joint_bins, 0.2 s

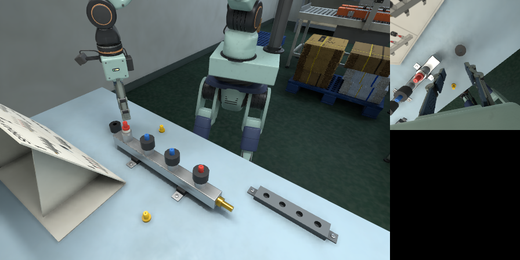R joints 12 39 -32 99 25 50 -6, 444 -293 102, -1 0 -100, -74 -67 0, 58. Torso joints 399. Base. Camera 931 101 496, -74 -23 -63, -31 95 3

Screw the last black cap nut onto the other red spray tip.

149 136 144 116 121 127 52 107 128 128 128 128
